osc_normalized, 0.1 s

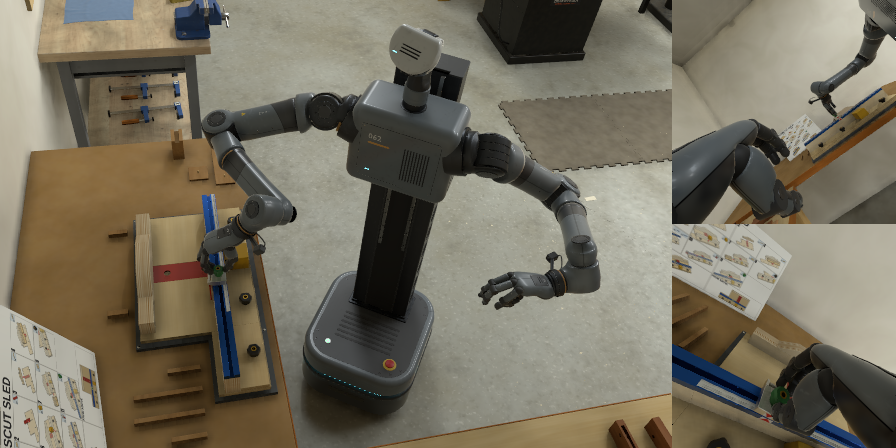R 519 -319 143, 2 -2 -100, 42 -91 3, 19, tips 16 30 123, 25 66 124, 6 64 123, -14 42 56. L 368 343 205, 38 -55 -74, -43 61 -67, 49, tips 17 -14 123, 27 -79 124, 6 -79 124, -13 -40 67. Base. Camera 1444 259 1454, -66 -20 -72, -37 92 8

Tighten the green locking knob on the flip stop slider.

[0.000, 0.000, 0.000, 0.000, 0.000, 0.000, 0.91, -0.002, -0.016, 0.006, 0.000, 0.010, 0.003, 0.000, 0.009, 0.003, 0.000, 0.000, 0.000, 0.000, 0.000, 0.000, 0.000, 0.000, 0.000, -0.01, 0.000, 0.000, 0.000, 0.000, 0.000, 0.000, 0.000, 0.000, 0.000, 0.000, 0.000, 0.000, 0.000, 0.000, 0.000]
